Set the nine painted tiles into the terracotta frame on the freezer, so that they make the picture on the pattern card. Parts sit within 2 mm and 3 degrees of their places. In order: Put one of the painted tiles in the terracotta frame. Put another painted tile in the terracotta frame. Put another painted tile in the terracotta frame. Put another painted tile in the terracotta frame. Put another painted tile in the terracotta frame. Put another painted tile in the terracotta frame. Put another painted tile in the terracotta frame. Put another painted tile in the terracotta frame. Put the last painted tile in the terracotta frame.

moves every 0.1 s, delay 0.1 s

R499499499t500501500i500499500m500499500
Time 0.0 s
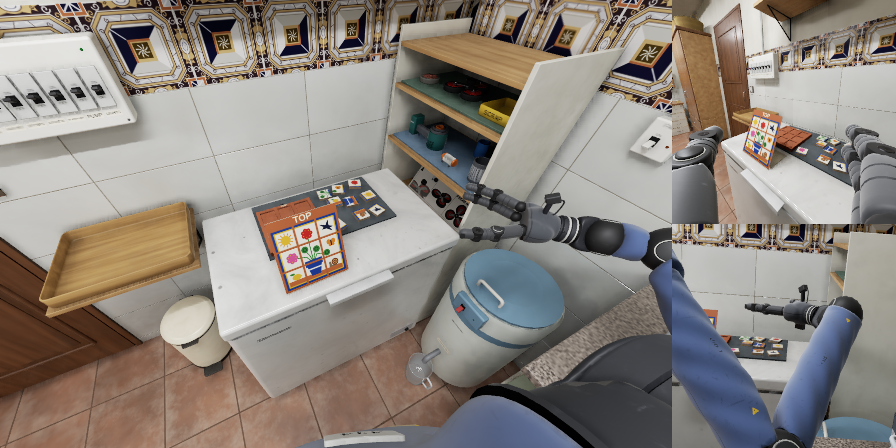C546 R582613369408507539540508591152t500408677i515590678m485590678e659645230

R493498499503498501500t500509500i500491500m500491500
R485498499506495503500t500512500i500488500m500488500
R478501502511492506500t500511499i500489499m500489499
R474505505516489508500t500508499i500490499m500490499
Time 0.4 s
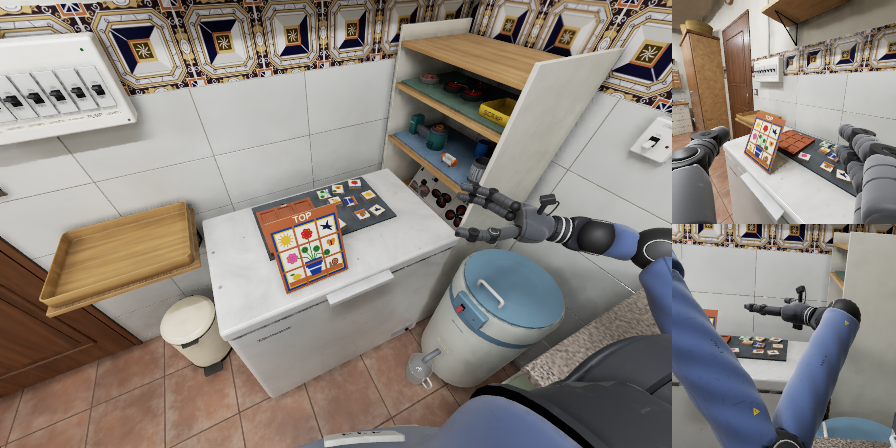C546 R576613370406500533533501594135t500420677i515578678m485578678e657648234

R470508507519486510500t500506500i500489500m500489500
R467508509522485512500t500506500i500488500m500488500
R465509509523485513500t500506500i500488500m500488500
R464508508523485512500t500507500i500488500m500488500
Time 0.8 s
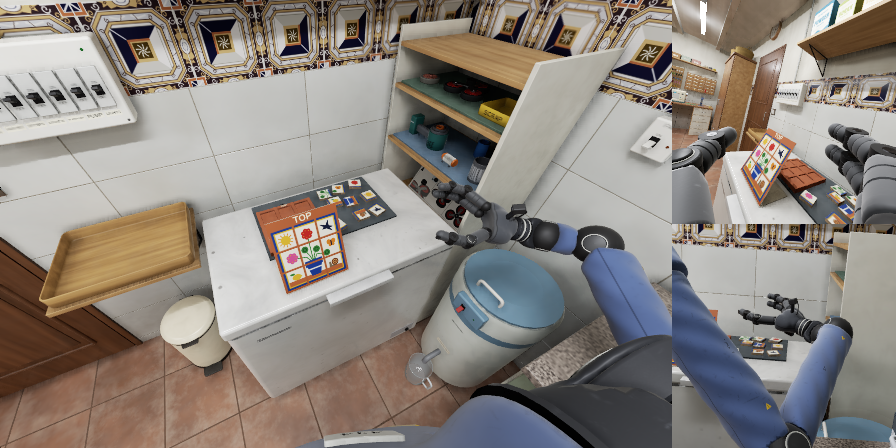C546 R563616373403477508514474596113t500428677i515564678m485564678e655651251

R466507506522486511500t500508500i500488500m500488500
R469505505520488509500t500509500i500488500m500488500
R472504504518490508500t500509500i500488500m500488500
R475503503516492507500t500509500i500489500m500489500e512470550
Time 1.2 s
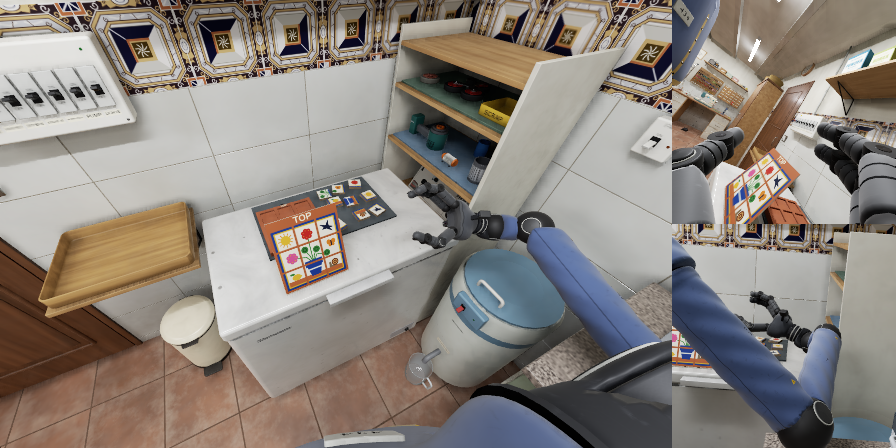C546 R550619374409463481503448585088t500439677i515549678m485549678e657645275

R478503502514493505500t500510500i500495500m500495500
R480502501513494504500t500510500i500496500m500496500
R482502502513495504500t500511500
R483501502512496503500t500501500
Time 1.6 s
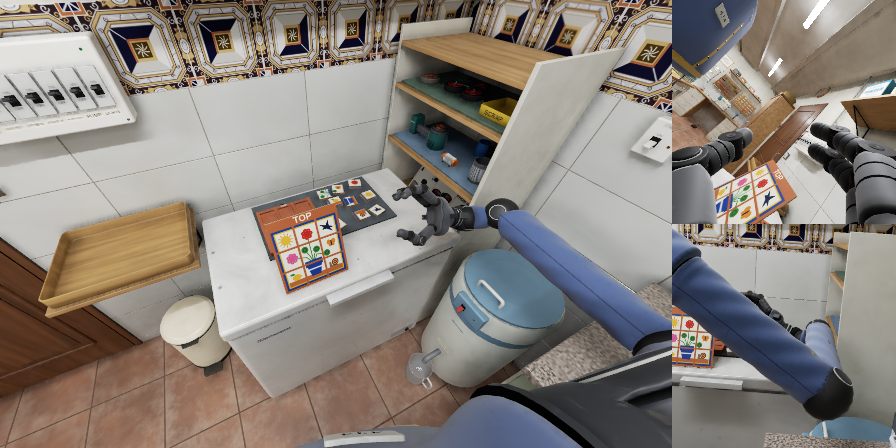C546 R541620375415461465501432573069t500451677i515542678m485542678e660633294

R484500502511496503500t500503500i500495500m500495500
R485500501511496503500t500501500i500499500m500499500
R486500501510497502500t500505500i500498500m500498500
R487499501510497501500t500503500i500501500m500501500e495476533
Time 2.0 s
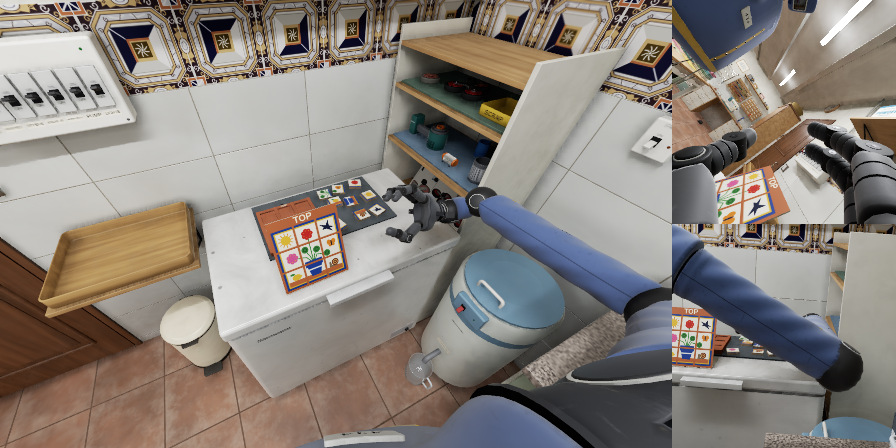C546 R535622376419464453501420560063t500455677i515540678m485540678e660623309

R487499501510497501500i500499500m500499500
R489499503509497501500t500502500i500501500m500501500
R490498503509498500500e496471532
R491498502509498500500e494472531
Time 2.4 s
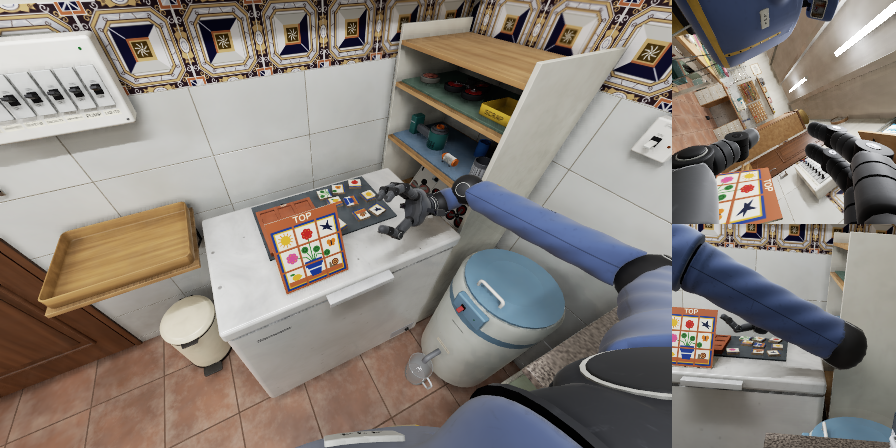C546 R531622378422468446501414550061t500457677i515540678m485540678e657614321

R491498502509498500500e493470531
R492497503510498500500e492467531
R492497503510498500500e493466531
R492498503510498499500e492466530
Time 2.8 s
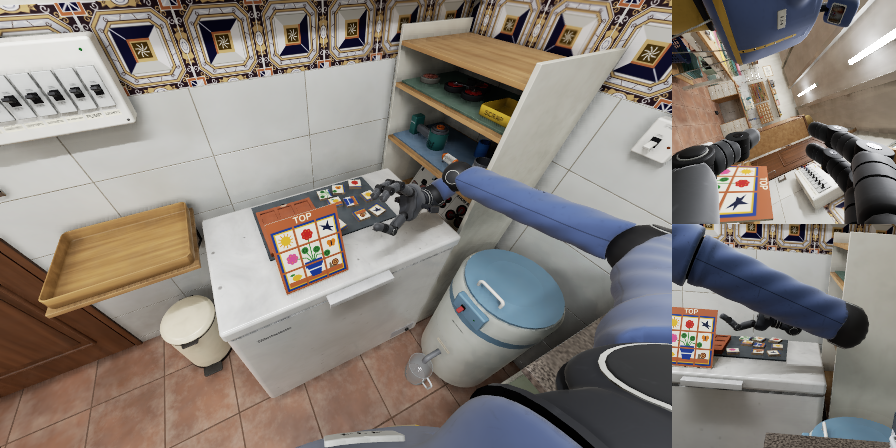C546 R529622380424475440501408538061t500457677i515541678m485541678e654604333

R493498503510498499500e490465530
R493497503510498499500e489465529
R492497503510497499500e486464528
R492497503511497499500
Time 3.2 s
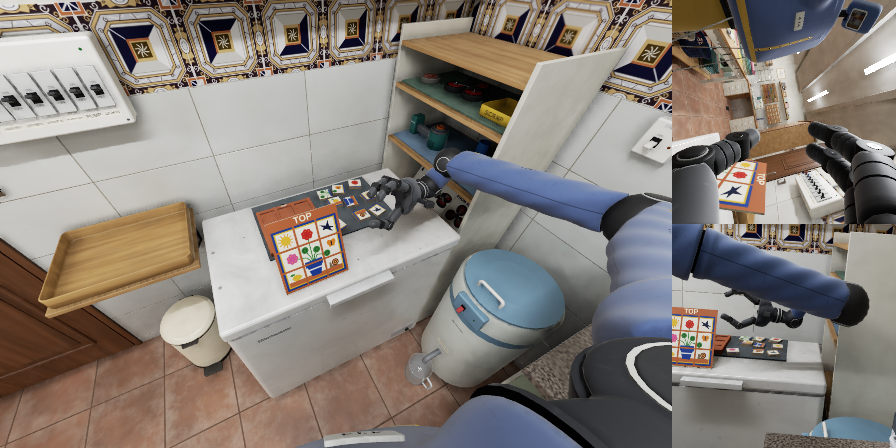C546 R527623382426484435499403525061t500457677i515541678m485541678e649592343

R493497504512497499500
R494496504512498498500
R494497503512498498500
R495498503512497498500
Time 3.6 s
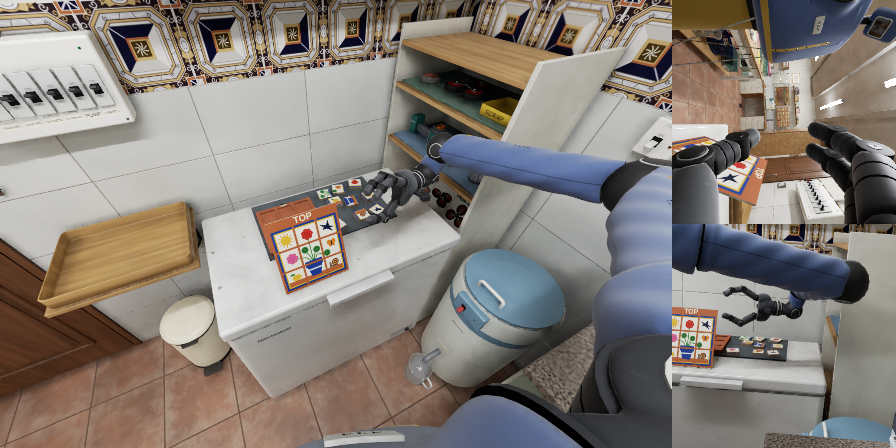C546 R525622384428496431498400508061t500457677i515541678m485541678e646578350

R495497505513496497500
R495497506515496497500
R495497506516496497500
R495497507517495497500
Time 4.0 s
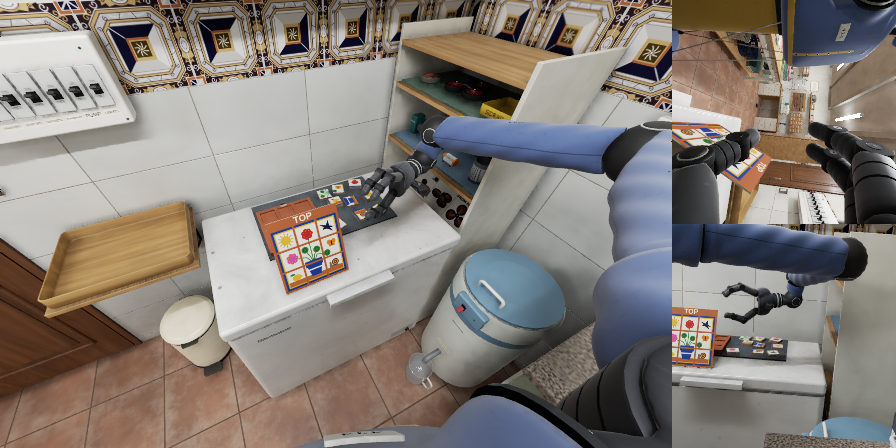C546 R524623387431513428495401487061t500457677i515541678m485541678e641563357

R496497509520494495500
R497496510522493494500
R498496511525491494500
R499496513529489493500
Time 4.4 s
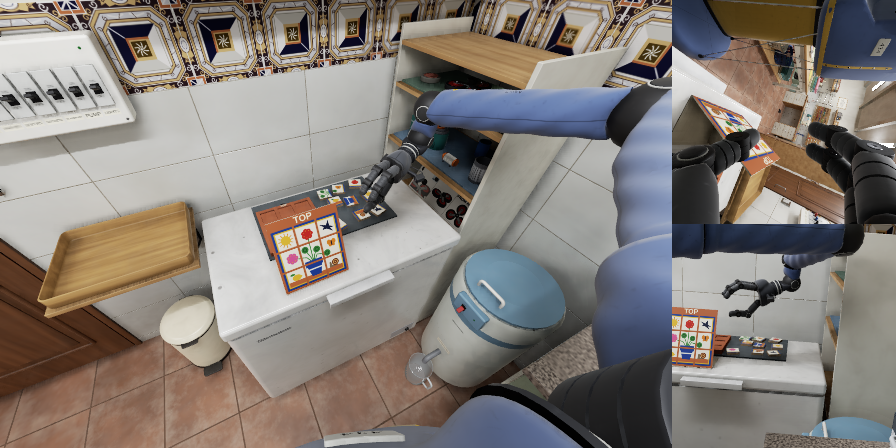C546 R524623394442544431491413451061t500457677i515541678m485541678e635546361

R499496514532488491500
R501497514532488491500
R502497514532488491500
R502497514532488490500
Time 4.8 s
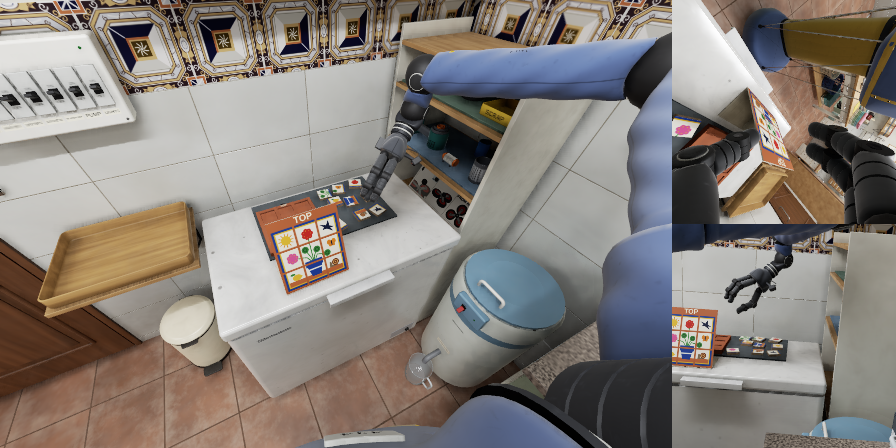C546 R525623400458575448494441420061t500457677i515541678m485541678e632529361

R502496514531488490500
R503497513530487491500e500474493
R504498512530487491500
R503497512530488491500
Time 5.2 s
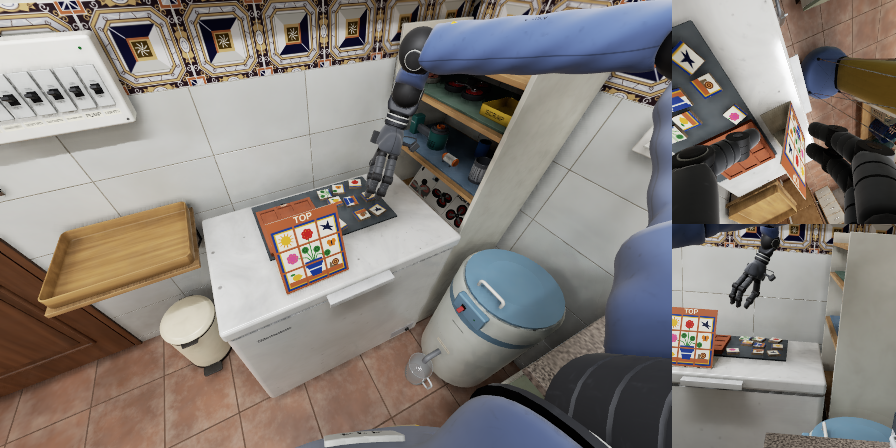C546 R527623408476595480506481402061t500457677i515541678m485541678e632518358

R504498512529488491500
R504499511528489491500
R504499511528489492500
R504499511528488492500
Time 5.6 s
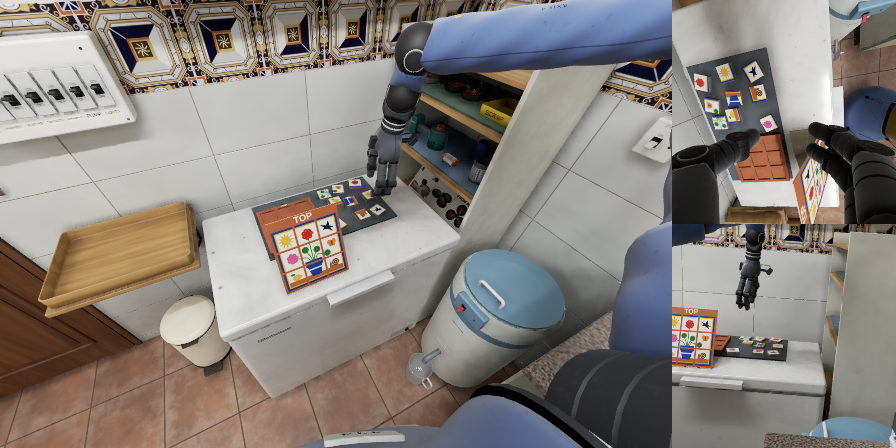C546 R531623416490597523526525407061t500457677i515541678m485541678e635514355

R504499510526489493500
R503500508523491494500
R503500505518493495500
R502501503513495496500
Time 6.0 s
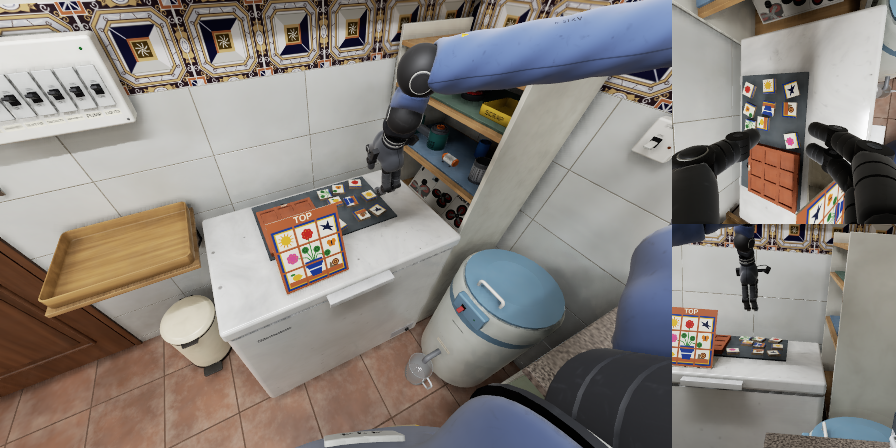C546 R532623420493587548540547421061t500457677i515541678m485541678e638516353

R500501501508497498500
R499500500504499499500
hold
hold
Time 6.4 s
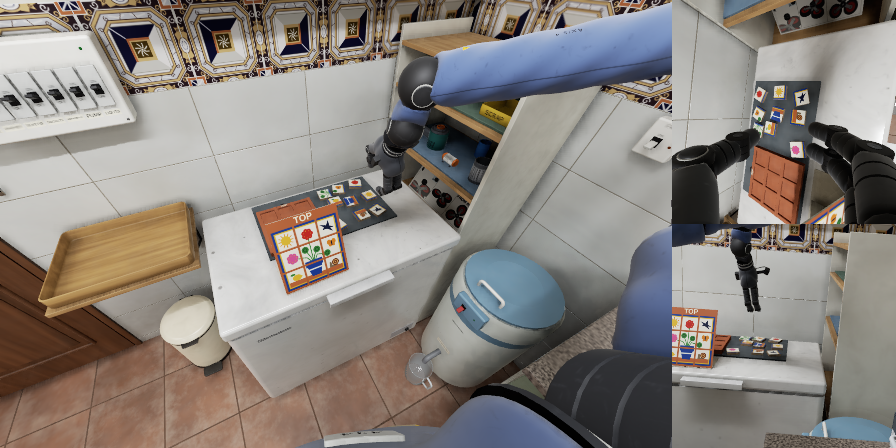C546 R533623421493584554543552426061t500457677i515541678m485541678e638517353

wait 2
R499498498
R498497497
R498497497
hold
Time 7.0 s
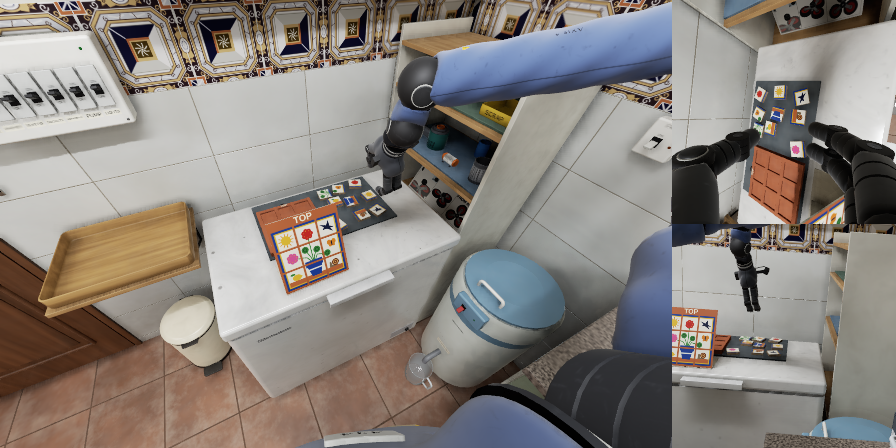C546 R532623421493584554543552426061t500457677i515541678m485541678e638516353

hold
B502500501
B510500506
R499499499 B521500513
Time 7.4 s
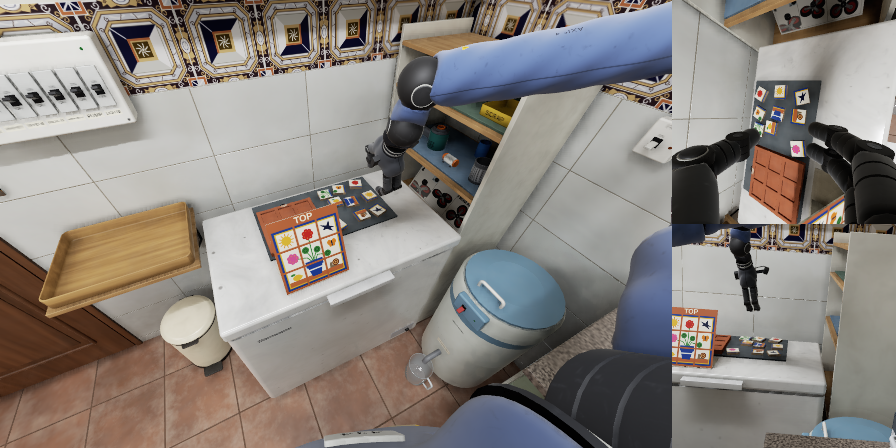C546 R532622421493584555543552426061t500457677i515541678m485541678e637517354

B531500519
B536500522
B536500522
B530500519
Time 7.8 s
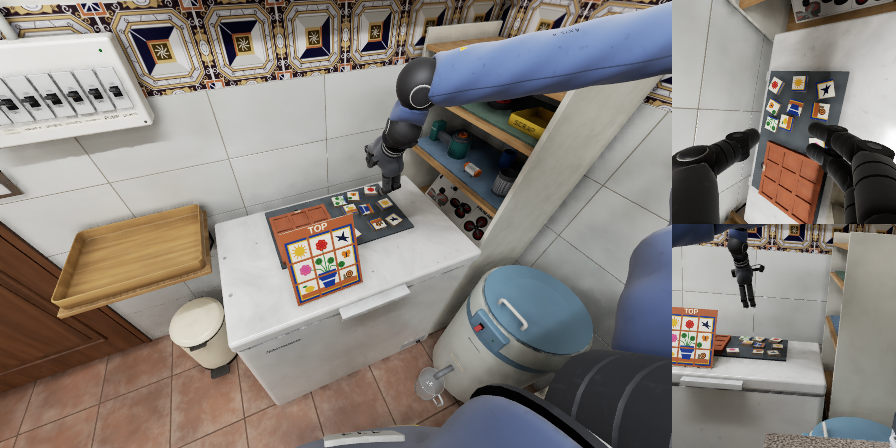C546 R532624421493584554543551425061t500457677i515541678m485541678e638517352

B520500513
hold
hold
hold
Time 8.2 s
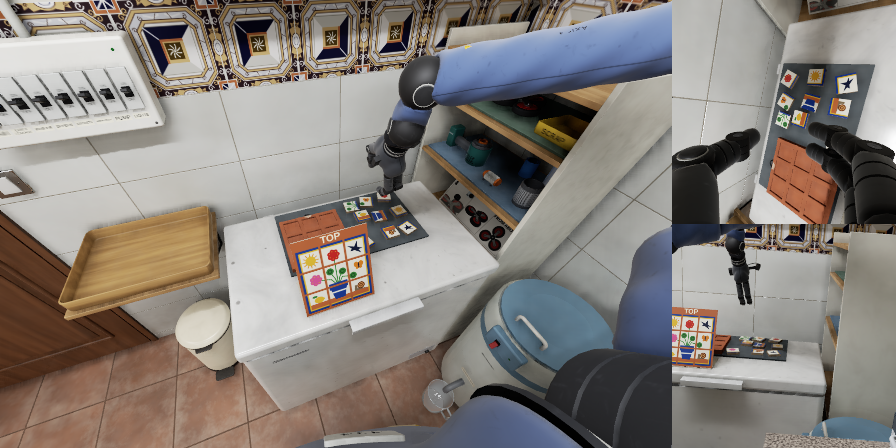C546 R533622419493584554543552426061t500457677i515541678m485541678e639516352

hold
hold
hold
hold
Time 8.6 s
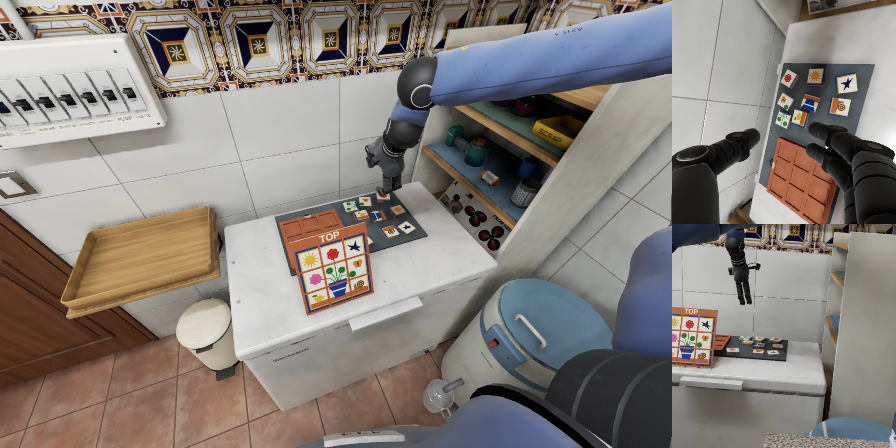C546 R532623421493584554543551426061t500457677i515541678m485541678e638517353

hold
hold
hold
R503506503498500500500
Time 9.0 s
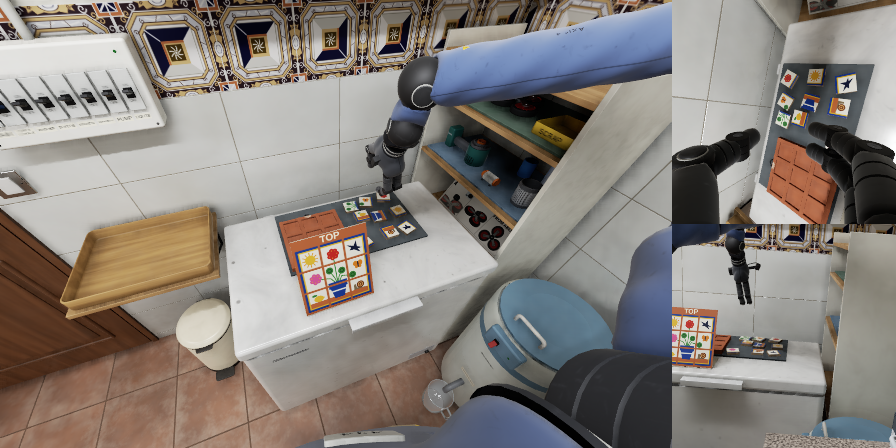C546 R533623421493584554543551426061t500457677i515541678m485541678e638517353

R509515508495500499500
R515525514492501499500
R519532518489501499500
R523539521487501499500e501518505
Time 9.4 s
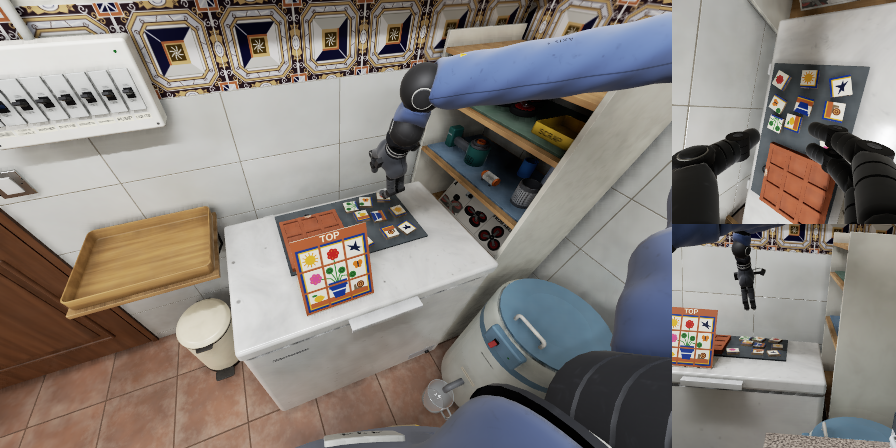C546 R539634426495590544543542420061t500457677i515541678m485541678e639522354

R525542522486501499500e496517508
R526543524486501499500e492518511
R526544524486501499500e486520515
R526543524487501498500e482519517
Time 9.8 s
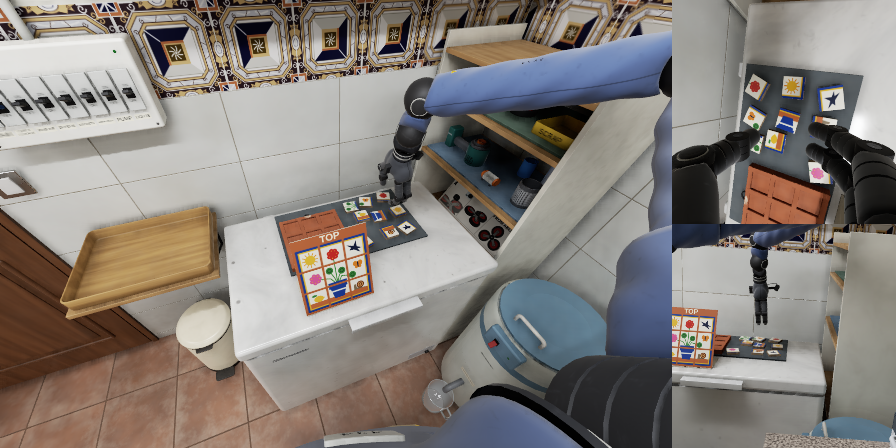C546 R550653436497597524542523412061t500457677i515541678m485541678e635529359

R525543523487501498500
R522538521488501499500
R520533518490501499500
R515523513493501499500
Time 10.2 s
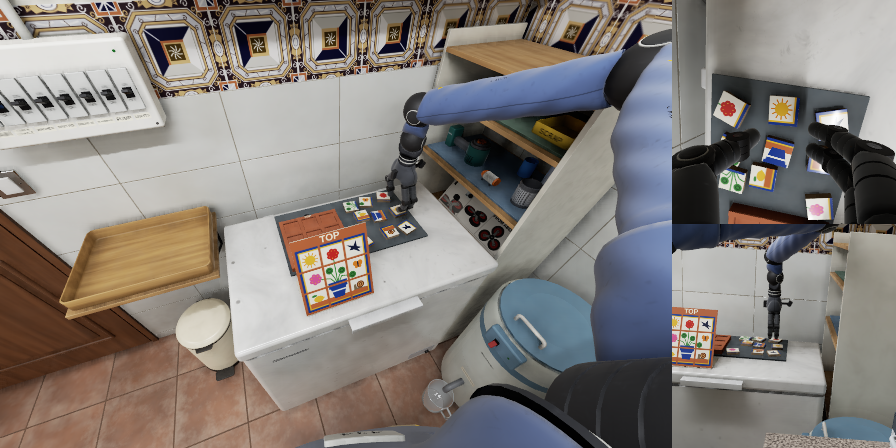C546 R560671445499600505541505409061t500457677i515541678m485541678e625537366

R509514507496501499500
R504506503498501499500
hold
R499499499e498507502
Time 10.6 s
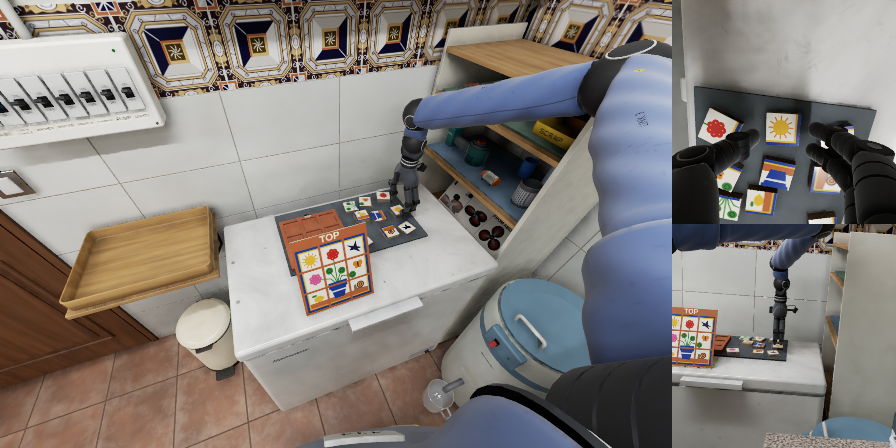C546 R563675447500600500540500408061t500457677i515541678m485541678e621540369

Re498507502
hold
R499498499
hold
hold
